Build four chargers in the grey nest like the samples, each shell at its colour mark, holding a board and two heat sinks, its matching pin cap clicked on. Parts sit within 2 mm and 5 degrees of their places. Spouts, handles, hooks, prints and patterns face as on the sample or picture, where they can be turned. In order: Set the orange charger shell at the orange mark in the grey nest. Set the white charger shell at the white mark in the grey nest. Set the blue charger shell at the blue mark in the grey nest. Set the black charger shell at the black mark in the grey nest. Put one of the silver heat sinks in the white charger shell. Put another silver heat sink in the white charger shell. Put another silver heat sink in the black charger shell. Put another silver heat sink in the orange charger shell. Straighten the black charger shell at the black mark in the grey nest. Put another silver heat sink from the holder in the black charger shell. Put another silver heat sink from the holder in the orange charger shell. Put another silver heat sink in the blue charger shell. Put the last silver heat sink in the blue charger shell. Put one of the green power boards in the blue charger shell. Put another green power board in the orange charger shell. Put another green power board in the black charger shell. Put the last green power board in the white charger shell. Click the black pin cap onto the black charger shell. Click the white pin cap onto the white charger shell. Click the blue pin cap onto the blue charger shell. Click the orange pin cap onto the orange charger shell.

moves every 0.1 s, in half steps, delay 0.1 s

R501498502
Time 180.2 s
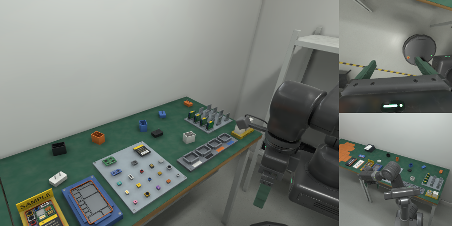C529 R565603345500600500551500586110e635495381

B502502499
B506508495
B513516491
B519524486
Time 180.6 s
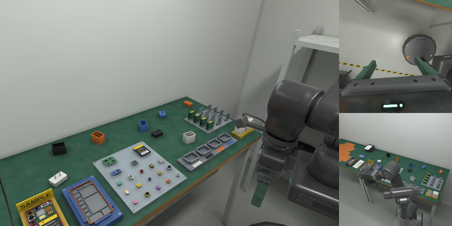C529 R562603346500600500552500585110e633495381

B525532482
R498502501 B530538478
B534543475
B538547473
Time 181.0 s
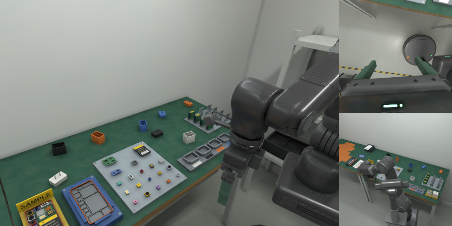C529 R542603346500600500557500582110e617495377

B541550471
B542551470
B542552469
B542552470
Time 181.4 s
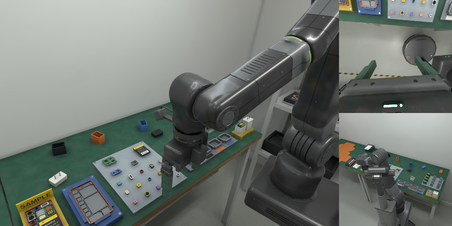C529 R511603349500600500564500577110e589495373

B541550471
B539547472
B535543474
B531538478
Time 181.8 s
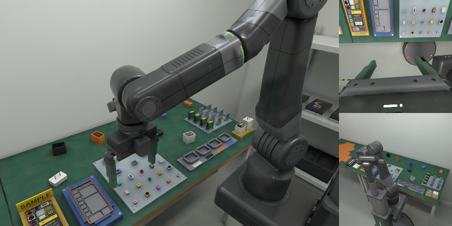C529 R481603354500600500571500571110e561495372

B525532482
B520525485
B514518489
B508510494
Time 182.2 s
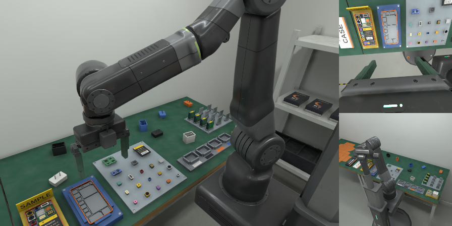C529 R463603359500600500574500567110e542495372

hold
hold
hold
hold
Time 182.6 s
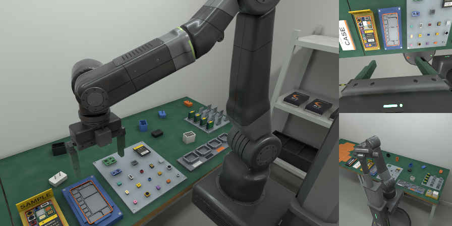C529 R462603360500600500575500566110e539495372

hold
hold
hold
R500490509500502500500
R496484520500506500460
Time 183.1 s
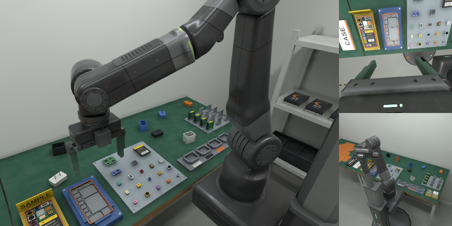C529 R462603359500600500575500566110e539495372

R487492546500516500460
R477508573500526500460
R472524589500530500471
R470534594500532500500
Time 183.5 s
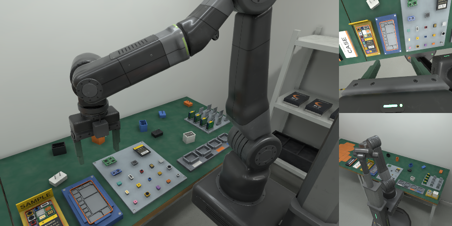C529 R458602369500600500582500557076e537495375

R470540594500532500500
R470542594501532502500
R472542593501532502500
R472542593503532501500
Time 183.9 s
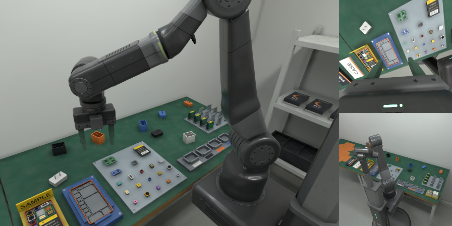C529 R451611389500600499593500536070e527499381

R472542593503534501500
R471542592500534500500
R471542592500532500500
R472542593501532502500
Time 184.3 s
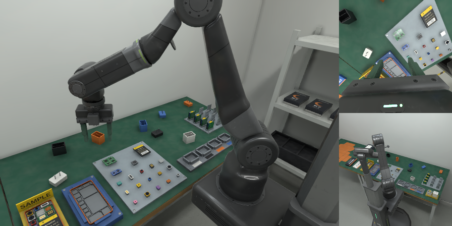C529 R444620409500600500599500511068e515505389

R472540593501532502500
R471540592501532502500
R471542592502532499500
R473542591502532499500
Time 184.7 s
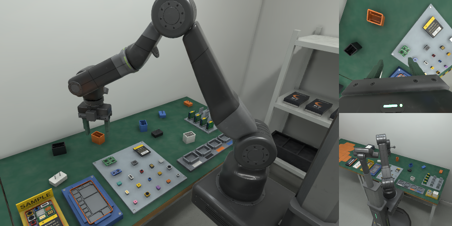C529 R437630430500600499599500487068e504514399

R473542591501532502500
R473542591501532502500
R475542583501528502500
R478542570501524502500
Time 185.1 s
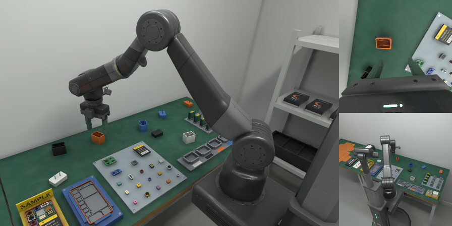C529 R431639450501600500593499463068e494526411

R487536546501516502500
R494526525501508502500
R500512509
R501502502500502500500
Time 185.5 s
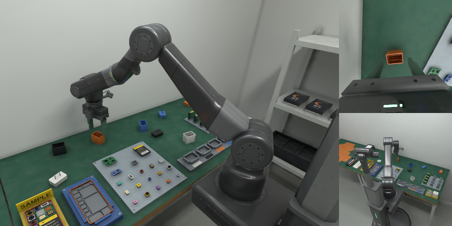C529 R427648461500600500587500451068e489535418

hold
hold
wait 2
R504496500
R504494500
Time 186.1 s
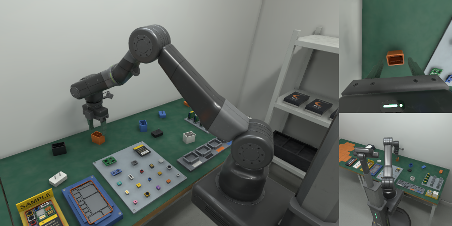C529 R427648461500600500587500450068e489535418

R504496500
hold
hold
hold
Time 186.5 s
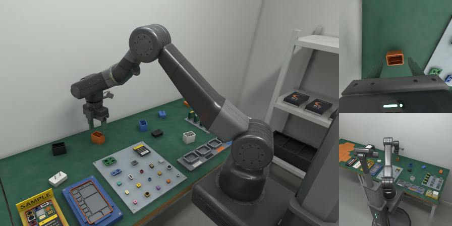C529 R427648461500600500587500450068e489535418

R502504499
R501512497501498502500
R499522498
R499528498502496499500
R499524498
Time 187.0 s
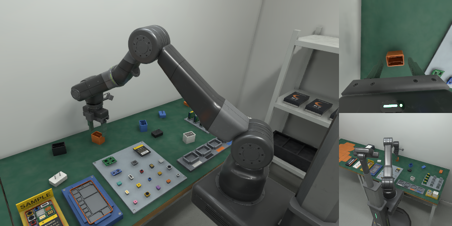C529 R427651461499600500587500451068e488536418

R500516496500498500460
R501508497501500502460
R502506499501500502460
hold
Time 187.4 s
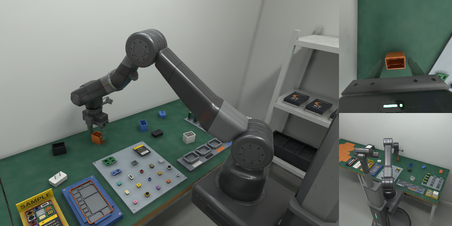C529 R426655461500600501588500453068e487539419

R504500500500500500460
R504498500500500500490
R503498501500500500490
R502498499500500500490
hold
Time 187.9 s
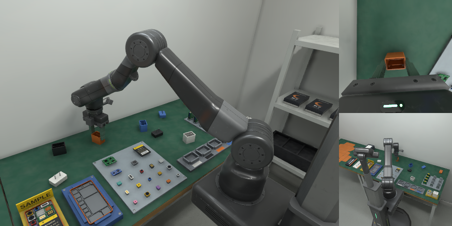C529 R426655461500600501588501453051e486539419

hold
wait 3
R504486500
R509470500500498500500
R531452500500492500500
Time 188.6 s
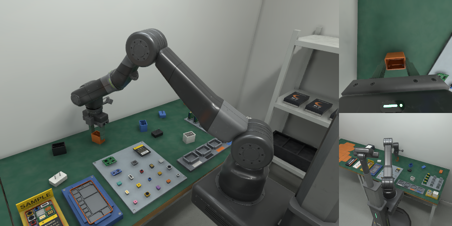C529 R427654461500600501588501453051e487538418

R558444501500486500500
R584454500500480500500
R601470498500476500500
R610484498499474498500
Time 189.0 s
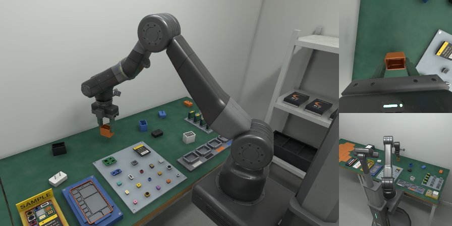C529 R441644461499600501593501464051e496527417

R611490500499472498500
R611494500500472500500
R610494498500472500500
R610496498500474500500
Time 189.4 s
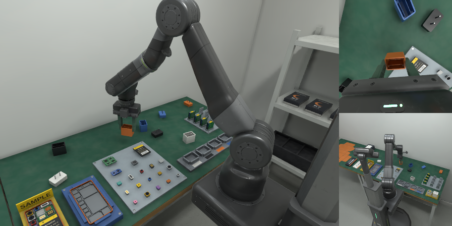C529 R464642461499600501599501484051e508516417

R610496498499474498500
R611494500501472497500
R610494498502472499500
R610496498500474500500
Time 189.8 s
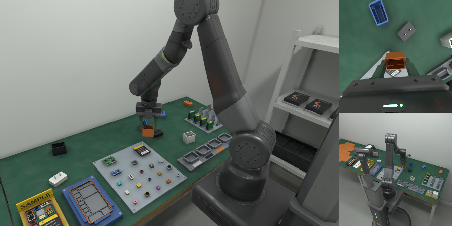C529 R488641461499600501600501505051e520508418

R610496498500474500500
R610494498502472499500
R610494498501472497500
R610496498499472498500
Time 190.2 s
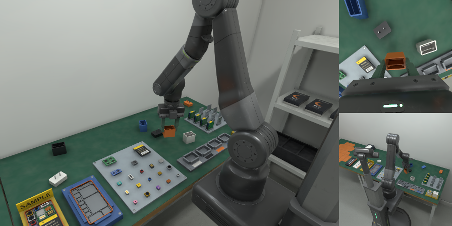C529 R512641460499600501597501526051e533502418

R608496499500472500500
R610496498502474499500
R610496498501474497500
R608496499501472497500
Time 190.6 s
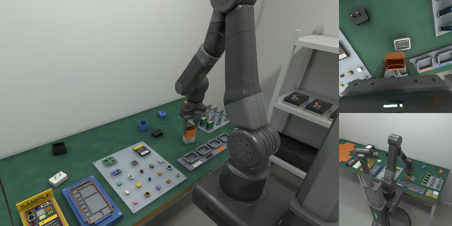C529 R536640460498600501589501545051e544499419

R606498500502472499500
R602502500500474500500
R590506499499478498500
R562512499501484497500
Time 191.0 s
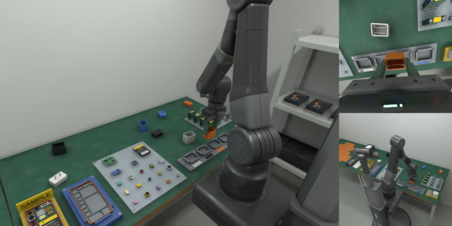C529 R559640460498600500578502562051e556497421

R533516500501490497500
R513510500
hold
R500500500
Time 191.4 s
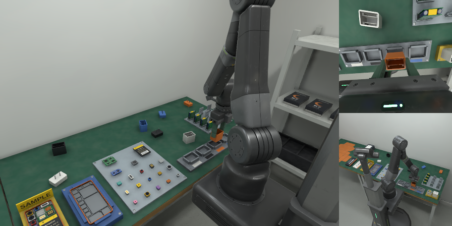C529 R566643460499600500575500567051e559498425

hold
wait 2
R497500499
hold
R497500499
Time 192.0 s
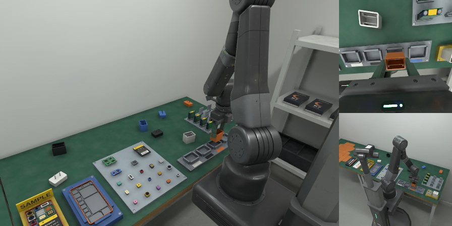C529 R566643460499600501575500567051e559498426

hold
hold
hold
R499508498
R499516498
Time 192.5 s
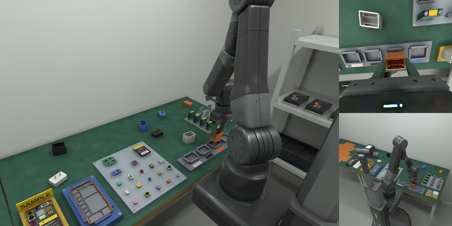C529 R565643460499600501575500567051e559498426

R499520498
R499520498
R499522498
R500522500
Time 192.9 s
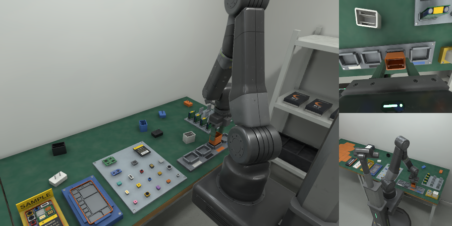C529 R565648460499600501575500567051e557501431

R502524499
R501522497
R499512498
hold
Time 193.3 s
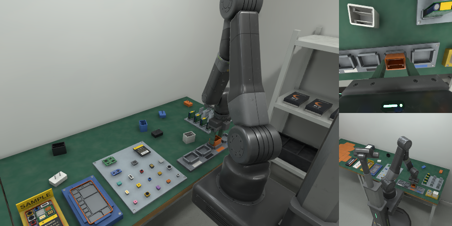C529 R565652460499600500575500567051e555504437

hold
hold
R499502498500502500512
hold
hold
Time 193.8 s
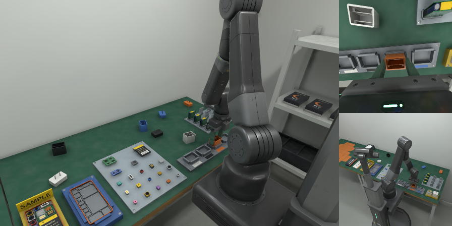C529 R565652460499600500575500566051e555505438

hold
hold
hold
R502496499
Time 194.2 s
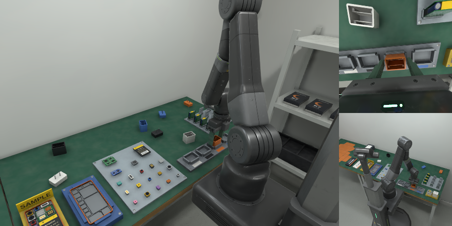C529 R565653460499600500575500566063e555505438

R502486499
R499476498
R494464501
R483458506500502500505
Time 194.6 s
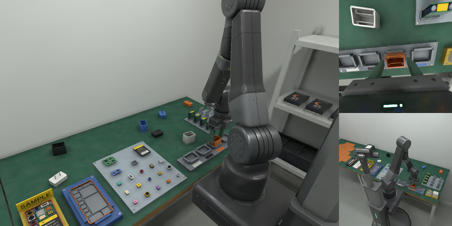C529 R565649460499600500575500566063e556503435

R458466514500510500500
R433482523500516500500
R417498531500520500500
R412506533500520500500
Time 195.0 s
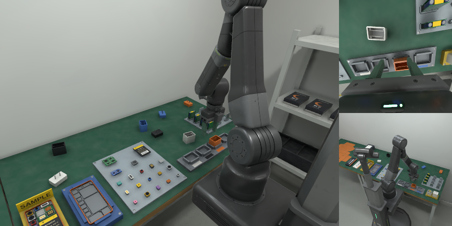C529 R554643464499600501580500559066e554500427

R419512530500520500500
R430516525500516500500
R452516516498510501500
R475514508499506503500
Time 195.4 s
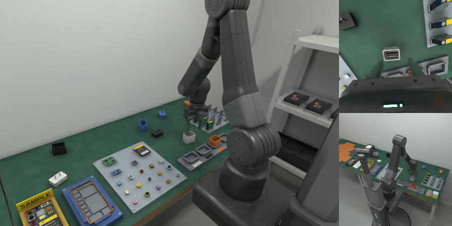C529 R537646470500600500588500548068e543504430

R492508502501504502500
hold
hold
hold
hold
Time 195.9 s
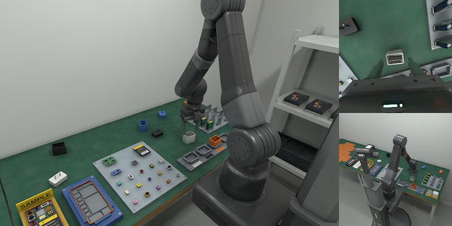C529 R535648471500600500589500546068e541505432

R502498499
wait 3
R501504497500498500500
R501512497
R499524498500496500500
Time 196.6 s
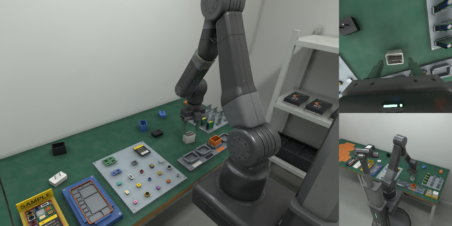C529 R536649471500600500588500547068e541506433

R498530496
R498524496500496500500
R499516498500498500460
R499510498500498500460
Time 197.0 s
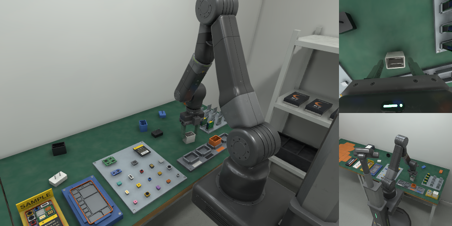C529 R535654471500600500587500549068e538509437

R501506497500500500460
hold
R502500499502500499460
R502500499502500499490
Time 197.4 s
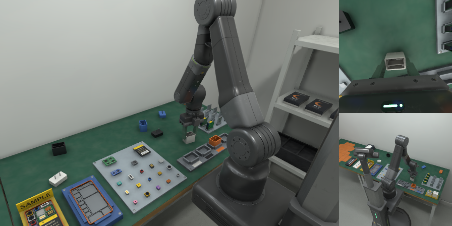C529 R535655471500600500587500549051e537510438

R501500497500500500490
R501500497500500500490
hold
hold
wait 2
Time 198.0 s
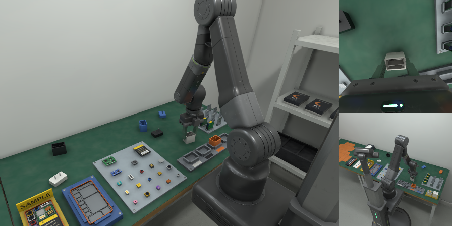C529 R535655471500600500587500549051e537510438

hold
R501488497
R501474493
R500458478500496500500
R500448458500492500500
R498452432500490500500
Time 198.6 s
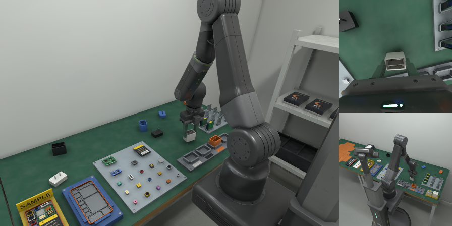C529 R535650469500600500587500550051e539506433

R497468410500486500500
R497482402500484500500
R499492401498484501500
R500500407498486501500
